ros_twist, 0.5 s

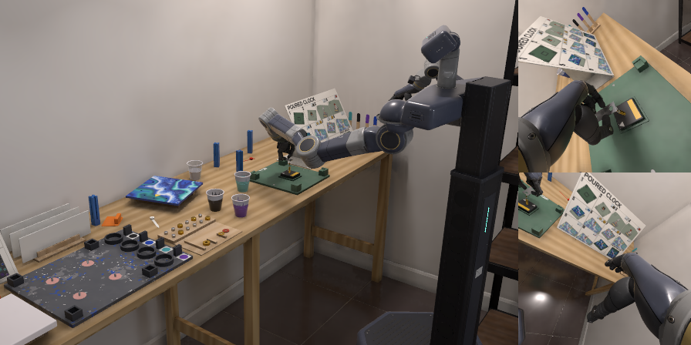R 372 -279 261, 0 0 -100, 100 0 0, 96, tips 15 -12 123, 21 106 124, 4 106 125, -13 107 122, -28 104 102. L 651 125 81, 4 0 -100, -19 98 -1, 8, tips 17 -31 107, 18 -63 109, 6 -45 63, -10 -43 55, -22 -42 51. Base. Camera -948 1821 934, 67 -65 -36, -69 -72 0

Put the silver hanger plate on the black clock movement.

right_twist: {linear: {x: 0.000, y: 0.000, z: 0.000}, angular: {x: 0.00, y: 0.00, z: 0.00}}
right_gripper: {position: 0.096}
right_thumb: {thumb_x: 0.000, thumb_y: 0.000, thumb_z: 0.000}
right_index: {index_x: 0.000, index_y: 0.000, index_z: 0.000}
right_middle: {middle_x: 0.000, middle_y: 0.000, middle_z: 0.000}
right_ring: {ring_x: 0.000, ring_y: 0.000, ring_z: 0.000}
right_little: {little_x: 0.000, little_y: 0.000, little_z: 0.000}
left_twist: {linear: {x: -0.001, y: 0.001, z: -0.017}, angular: {x: -0.01, y: -0.05, z: 0.05}}
left_gripper: {position: 0.000}
left_thumb: {thumb_x: 0.000, thumb_y: 0.000, thumb_z: 0.000}
left_index: {index_x: 0.000, index_y: 0.000, index_z: 0.000}
left_middle: {middle_x: 0.000, middle_y: 0.000, middle_z: 0.000}
left_ring: {ring_x: 0.000, ring_y: 0.000, ring_z: 0.000}
left_little: {little_x: 0.000, little_y: 0.000, little_z: 0.000}
cmd_vel: {linear: {x: 0.000, y: 0.000}, angular: {z: 0.000}}
